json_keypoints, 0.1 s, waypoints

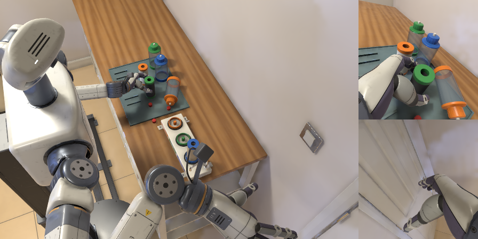R 435 -504 666, 88 0 -48, 6 -99 12, 96, tips 15 -12 123, 21 106 124, 4 106 125, -13 107 122, -28 104 102. L 453 416 87, 77 -19 -62, -24 -97 0, 64, tips 15 -7 124, 24 -86 125, 6 -86 126, -10 -40 65, -21 -39 60. Base. Camera 183 -637 1269, 23 54 -81, 93 -37 1
{"right": {"points": [329.6, -503.6, 723.8, 431.4, -446.6, 659.4, 438.3, -561.6, 672.9], "thumb": [14.9, -12.0, 123.1], "index": [21.1, 105.6, 124.2], "middle": [3.9, 106.3, 125.3], "ring": [-12.6, 106.7, 121.6], "little": [-28.1, 104.4, 102.2]}, "left": {"points": [360.8, 438.5, 161.3, 442.8, 375.4, 87.3, 462.5, 457.1, 87.3], "thumb": [14.9, -7.2, 124.4], "index": [23.7, -86.3, 125.5], "middle": [6.0, -86.2, 125.5], "ring": [-9.5, -40.0, 65.5], "little": [-21.2, -39.3, 59.7]}, "base": [0.0, 0.0, 0.000]}

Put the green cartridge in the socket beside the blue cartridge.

{"right": {"points": [329.8, -503.7, 723.3, 431.5, -446.6, 658.9, 438.5, -561.6, 672.3]}, "left": {"points": [361.7, 439.3, 161.7, 443.5, 376.1, 87.7, 463.4, 458.1, 87.7], "thumb": [14.9, -6.9, 124.4], "index": [23.7, -86.5, 125.5], "middle": [6.0, -86.4, 125.6], "ring": [-9.5, -40.0, 64.9], "little": [-20.6, -39.6, 59.2]}}
